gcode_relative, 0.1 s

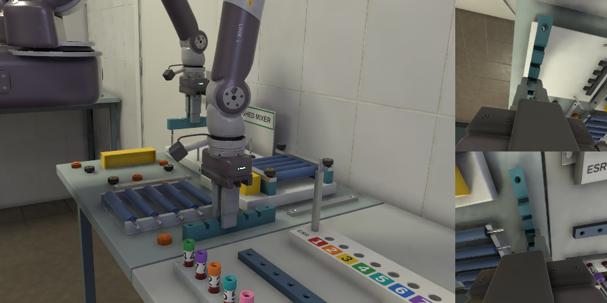R 316 -263 29, 0 0 -100, 2 -100 0, 17. L 506 252 113, 0 0 -100, 1 -100 0, 17. Base. Camera -50 -867 339, 50 83 -25, 86 -51 3

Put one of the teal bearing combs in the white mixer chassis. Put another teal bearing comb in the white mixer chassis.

T1 G91 G1 X0.0 Y0.0 Z0.0 A0.0 B0.0 C0.0 S0.4
T2 G91 G1 X-0.4 Y0.3 Z-1.7 A0.0 B0.0 C0.0 S0.0
